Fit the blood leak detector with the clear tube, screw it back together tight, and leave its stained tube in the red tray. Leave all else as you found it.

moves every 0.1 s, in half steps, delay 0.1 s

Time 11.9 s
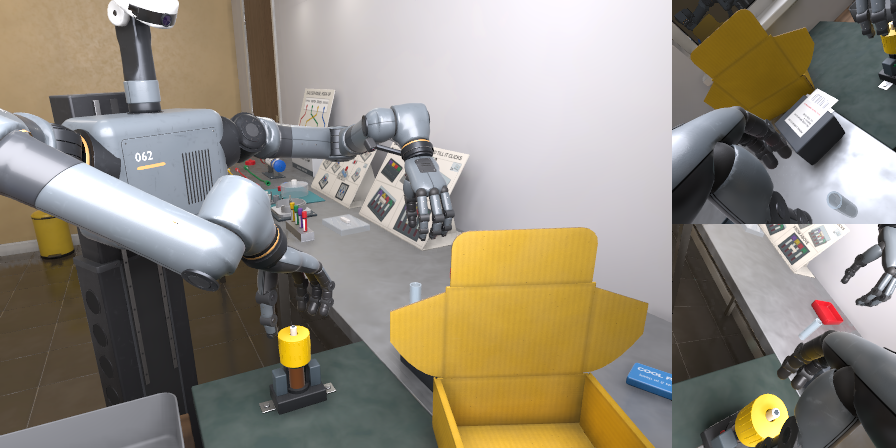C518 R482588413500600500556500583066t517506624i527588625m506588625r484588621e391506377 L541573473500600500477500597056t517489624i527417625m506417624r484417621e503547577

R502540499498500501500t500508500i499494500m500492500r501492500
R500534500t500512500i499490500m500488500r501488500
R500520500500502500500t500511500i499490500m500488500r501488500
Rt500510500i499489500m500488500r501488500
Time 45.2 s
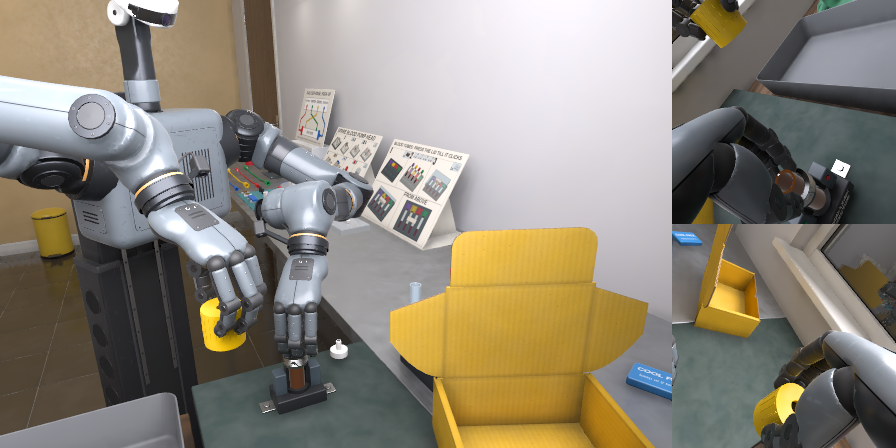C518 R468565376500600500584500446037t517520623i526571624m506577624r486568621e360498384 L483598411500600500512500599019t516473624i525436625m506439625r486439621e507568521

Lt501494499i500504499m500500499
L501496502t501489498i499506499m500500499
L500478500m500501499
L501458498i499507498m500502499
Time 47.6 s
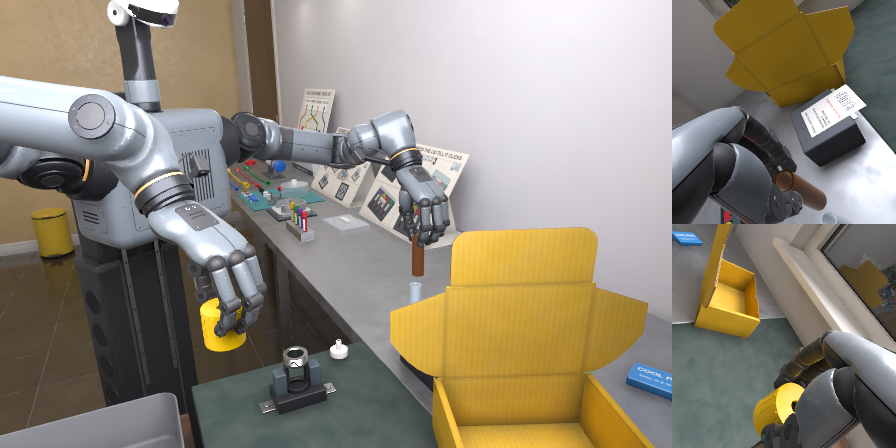C518 R468565377500600500584500446037t517520623i526571624m506577624r486568621e360498384 L542576469500600499447501585016t516471623i525437625m506439624r487444621e504551573

L577502577502476499500
L577502577502476499500
L577502577502474499500
L577500577500472500500e484478524
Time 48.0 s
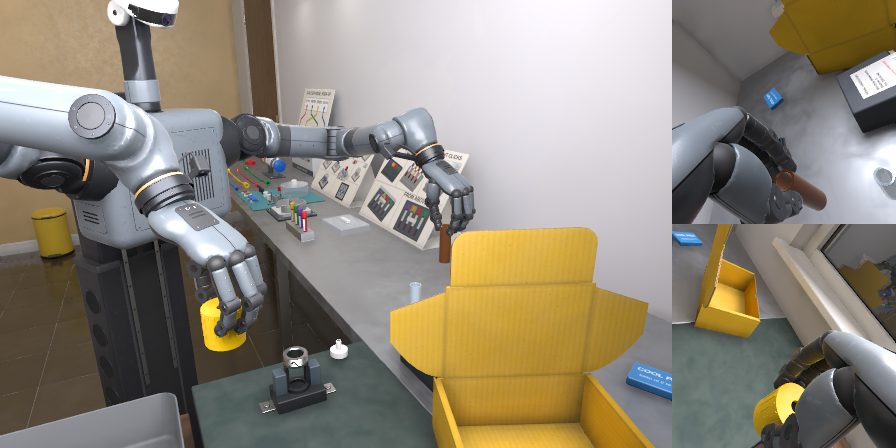C518 R468565377500600500584500446037t517520623i526571624m506577624r486568621e360498384 L559576486500600500432500573016t516471623i525437625m506439624r487444621e500547581

L577500577500474500500
L576502578502474499500
L574512574501476498500
L568526567501478498500
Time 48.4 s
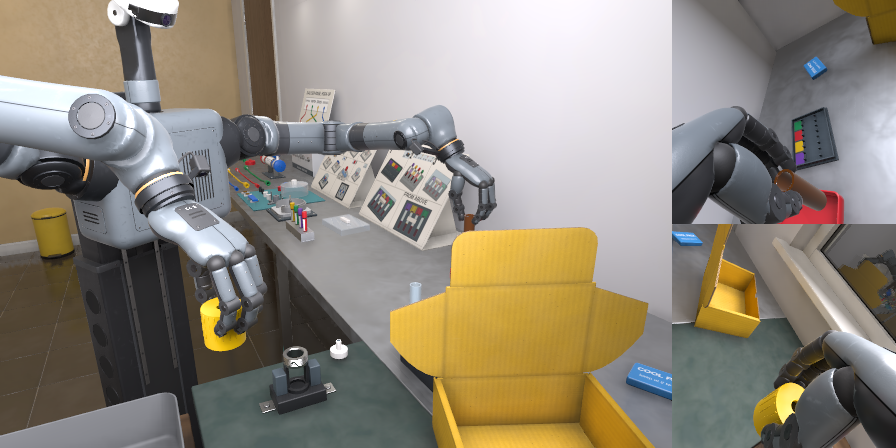C518 R468565377500600500584500446037t517520623i526571624m506577624r486568621e360498384 L576577503500600500419500558016t516471623i525437625m506439624r487444621e497543584

L548544550500482500500
L530556531500488500500
L515556514
L504546505
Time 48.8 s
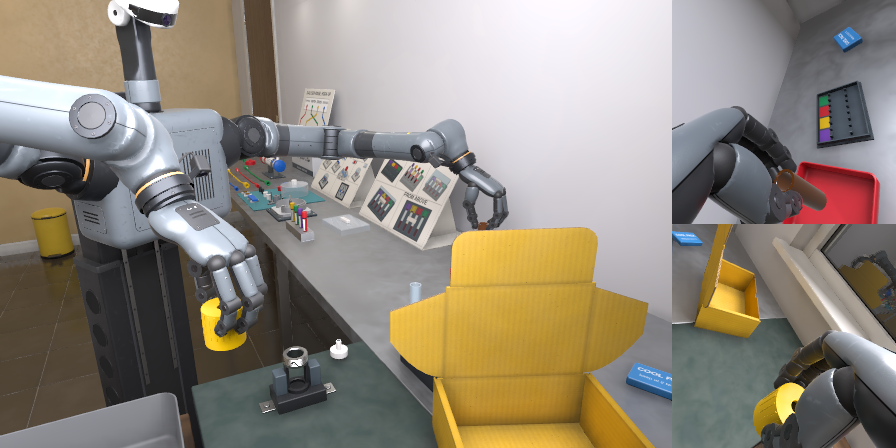C518 R468565377500600500584500446037t517520623i526571624m506577624r486568621e360498384 L585587512499600500413500548016t516471623i525437625m506439624r487444621e497546584

L498528501
hold
hold
hold
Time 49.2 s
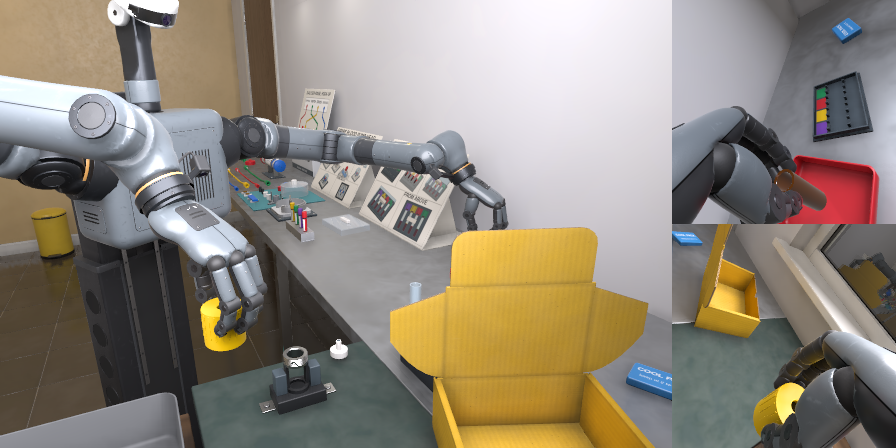C518 R468565377500600500584500446037t517520623i526571624m506577624r486568621e360498384 L586592513500600500412500548016t516471623i525437625m506439624r487444621e496549584

L500518500
L500536500
L500542500
L500538500
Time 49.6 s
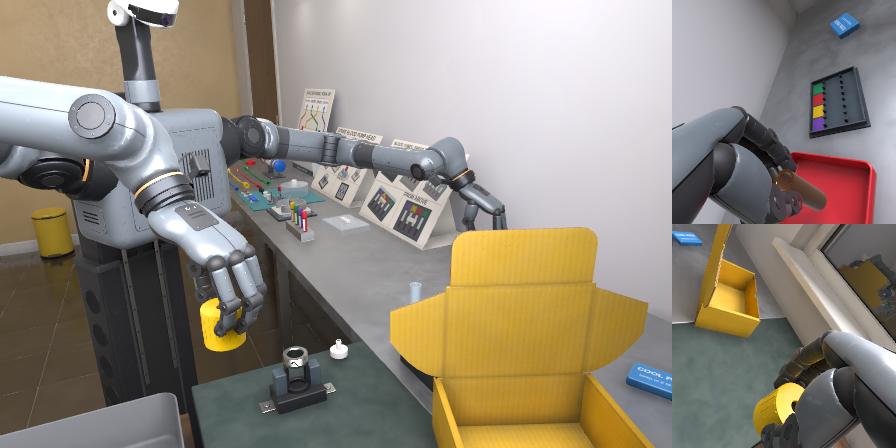C518 R468565377500600500584500446037t517520623i526571624m506577624r486568621e360498384 L586597512500600500413500548016t516471623i525437625m506439624r487444621e496551584

L498530501
L498520501
Ri500490498 L498508501t503487497
Ri500490498 L500502500
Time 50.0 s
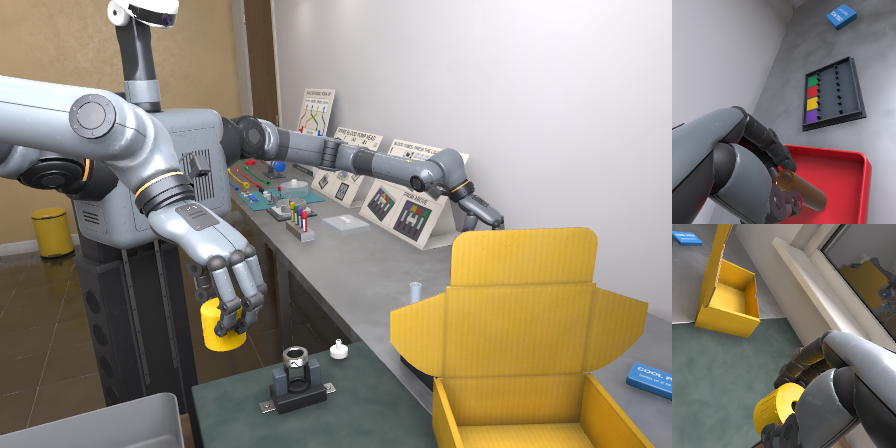C518 R468565377500600500584500446037t517520623i526571624m506577624r486568621e360498384 L586603513500600500412500548016t516471623i525438625m506439624r487444621e495554583

Ri500490498
Ri500490498r499498500 Lt503489497i499507498m500503499
Ri500490498r499498500 Lt502493499i500505499m500502500
Ri500490498r499499500 L500500500500498500500t500498500i500502500m500501500
